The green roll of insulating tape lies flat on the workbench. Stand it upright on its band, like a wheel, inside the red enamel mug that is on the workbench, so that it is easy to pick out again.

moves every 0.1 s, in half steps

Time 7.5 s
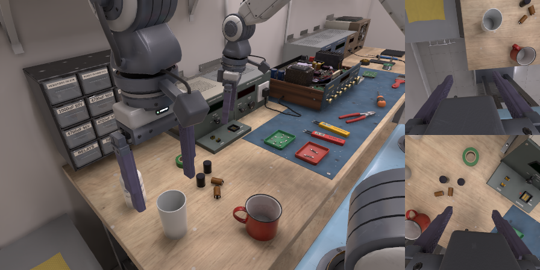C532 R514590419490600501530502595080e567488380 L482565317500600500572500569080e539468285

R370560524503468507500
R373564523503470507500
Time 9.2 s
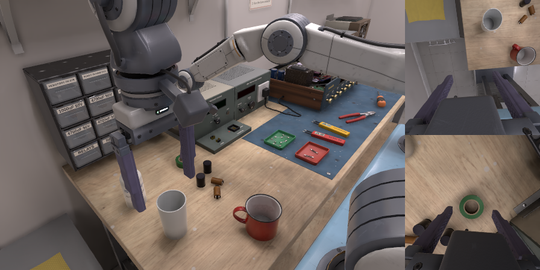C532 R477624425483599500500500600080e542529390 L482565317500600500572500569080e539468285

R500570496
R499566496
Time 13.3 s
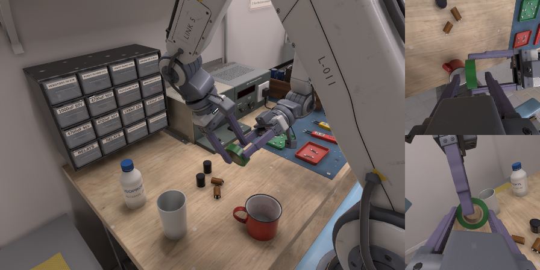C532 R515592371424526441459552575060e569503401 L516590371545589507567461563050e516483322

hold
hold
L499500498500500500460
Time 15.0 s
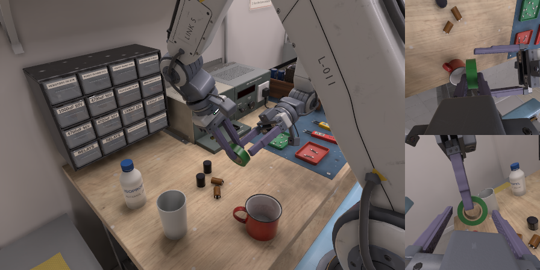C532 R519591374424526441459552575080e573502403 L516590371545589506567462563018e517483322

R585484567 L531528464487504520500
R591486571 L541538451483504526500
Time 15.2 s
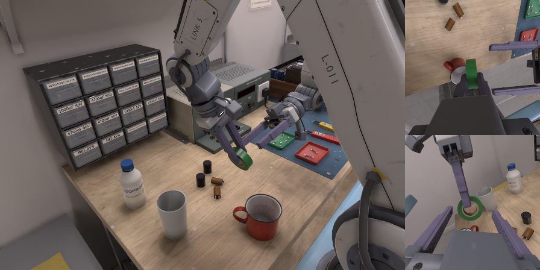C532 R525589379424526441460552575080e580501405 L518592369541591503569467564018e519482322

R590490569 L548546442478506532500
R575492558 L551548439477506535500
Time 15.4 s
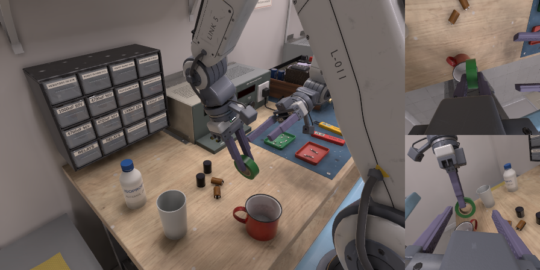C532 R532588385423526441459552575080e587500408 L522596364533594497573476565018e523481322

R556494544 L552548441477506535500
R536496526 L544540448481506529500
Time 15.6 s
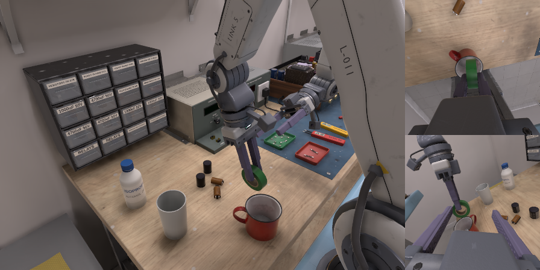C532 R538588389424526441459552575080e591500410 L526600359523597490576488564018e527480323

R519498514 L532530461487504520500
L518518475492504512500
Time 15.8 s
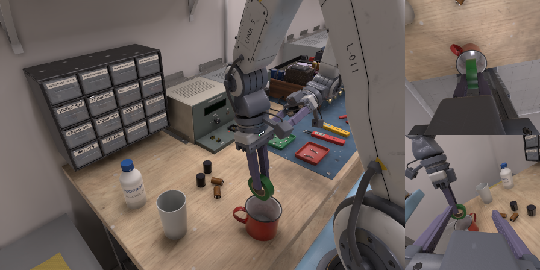C532 R540588391424526441459552575080e593500410 L529603355516598486577497564018e531480324

L510508487496502506500
hold
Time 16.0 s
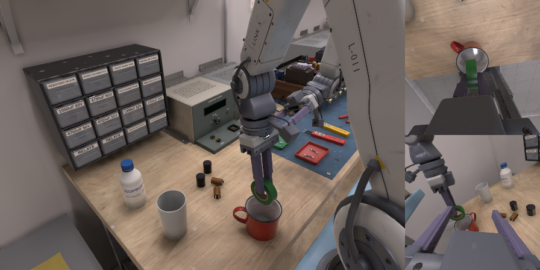C532 R540588391424526441459552575080e594500410 L530604354514598484578499563018e532480325

hold
L500500500
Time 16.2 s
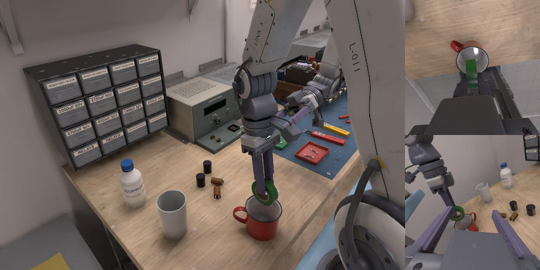C532 R540588391424526441459552575080e594500410 L530604354513598484578500563018e532480325

hold
L500502500
L500514500
L500528500
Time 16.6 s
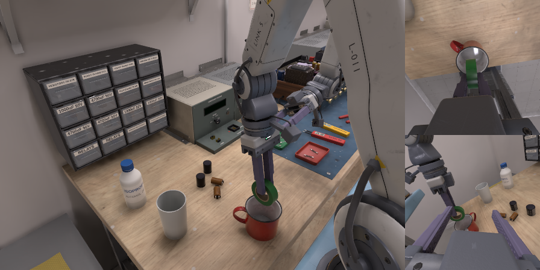C532 R540588391424526441459552575080e594500410 L530604354513598484578500563018e532481325

L500554500498500501500
L498574501
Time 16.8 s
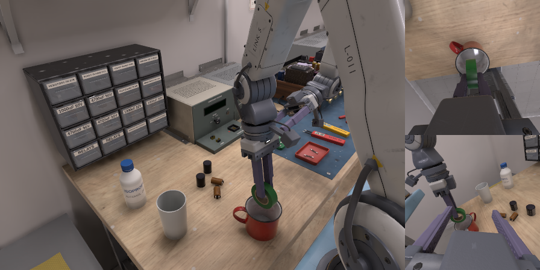C532 R540588391424526441459552575080e594500410 L530607354513598484578500563018e531482328

L500588500
L500590500
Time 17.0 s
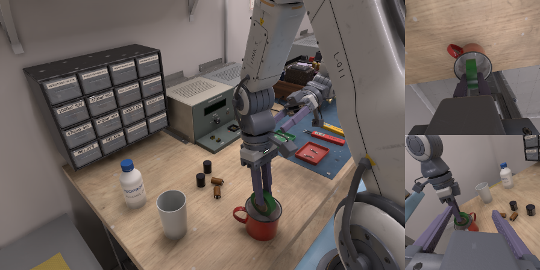C532 R540588391424526441459552575080e593500410 L530615354513598483578501563018e530487333

L500578500
L500564500
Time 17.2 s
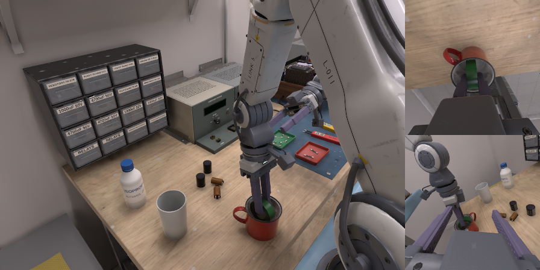C532 R540588391424526441459552575080e593500410 L530622354513598483578501563018e529491338

L500546500
L500530500
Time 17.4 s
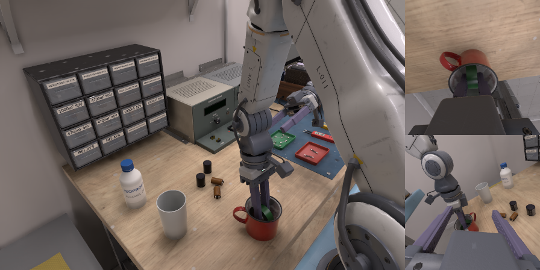C532 R540588391424526441459552575080e593500410 L530625354513598483578501563018e528495341

L500516500
hold
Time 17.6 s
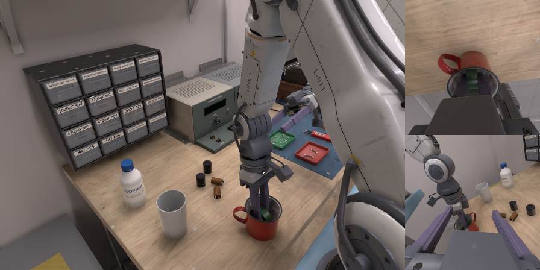C532 R540588391424526441459552575080e593500410 L530628354513598483578501563018e528496343

L500502500
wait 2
L500502500500500500512
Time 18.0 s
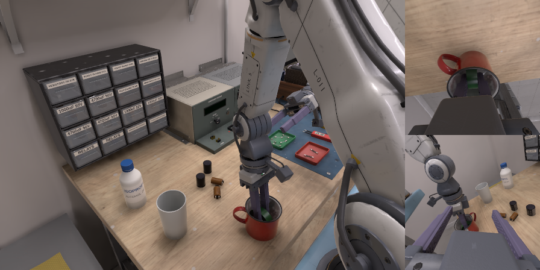C532 R540588391424526441459552575080e593500410 L530628354513598483578500563018e528496343

hold
R500500500
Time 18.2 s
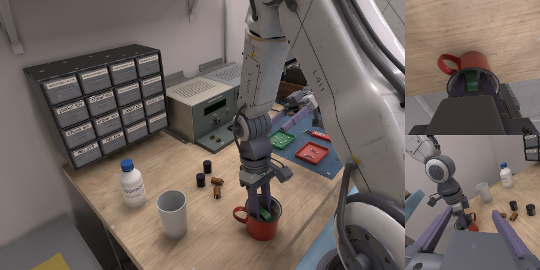C532 R540588391424526441459552575080e593500410 L530628354513598483578500563030e527496343

hold
L498492501
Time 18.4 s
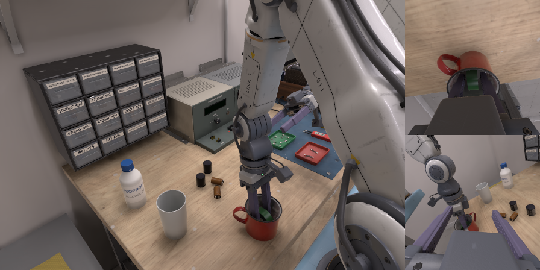C532 R540588391424526441459552575080e593500410 L530628354513598483578500563030e527496343

L497480503
L494462507
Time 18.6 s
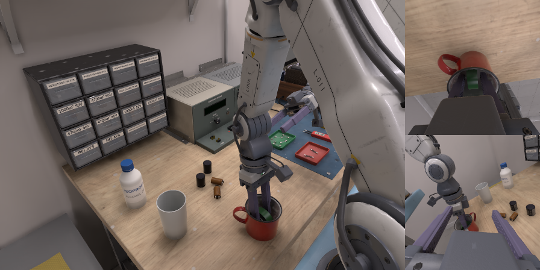C532 R540588391424526441459552575080e594500410 L530628354513598483578500563030e528496342

L493442509
L490418513
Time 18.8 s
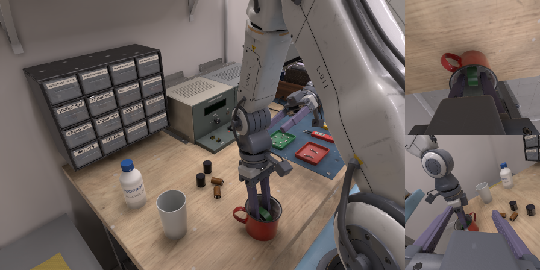C532 R540588391424526441459552575080e593500410 L529624355513598483578500563030e528493340

L487394516
L487378516
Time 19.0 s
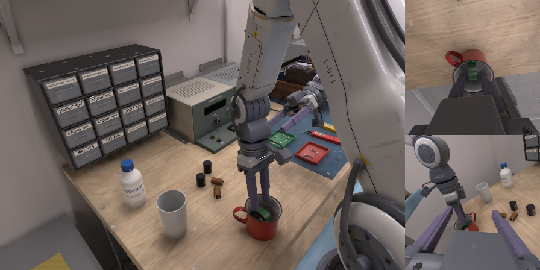C532 R540588391424526441459552575080e593500410 L529616356513598483578500563030e529488335

L488374513
L491390510500500500540
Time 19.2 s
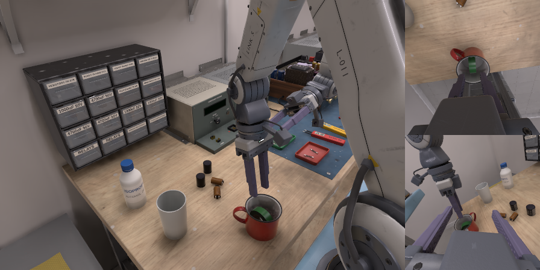C532 R540588391424526441459552575080e593500410 L527606357513598484578500563030e530483328

L492416507500500500540
L495446504500500500529
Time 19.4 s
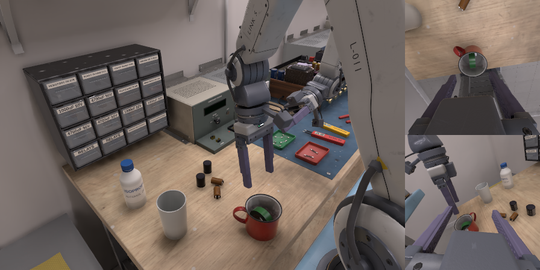C532 R540588391424526441459552575080e593500410 L527598358513598484578500563070e532479323

L497472503
hold
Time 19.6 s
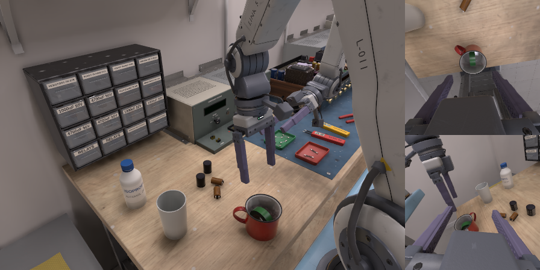C532 R540588391424526441459552575080e593500410 L526595358513598484578500563079e532478321

hold
hold
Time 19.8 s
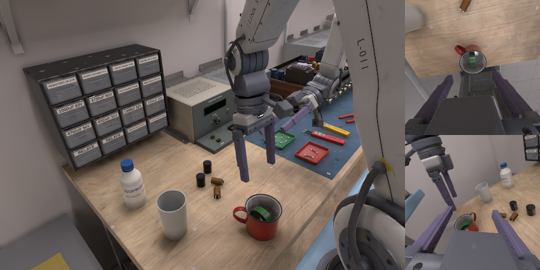C532 R540588391424526441459552575080e593500410 L526594359513598484578500563079e532478321

hold
hold
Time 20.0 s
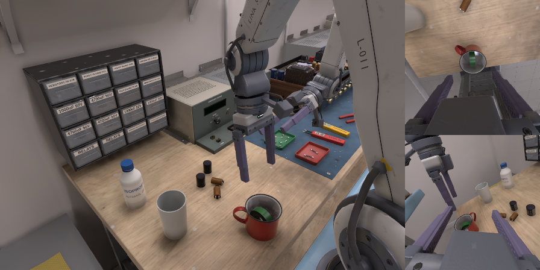C532 R540588391424526441459552575080e593500410 L526594359513598484578500563079e532478321

hold
hold
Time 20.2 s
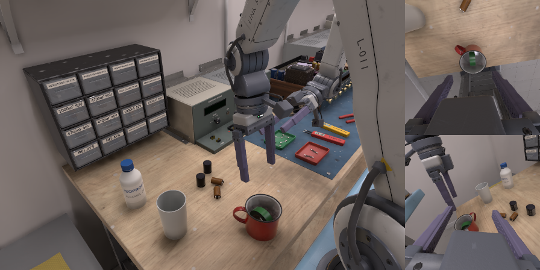C532 R540588391424526441459552575080e593500410 L526594359513598484578500563079e532478321

hold
hold
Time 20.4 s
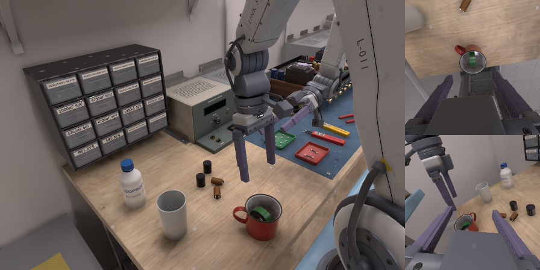C532 R540588391424526441459552575080e593500410 L526594359513598484578500563079e532478321

done
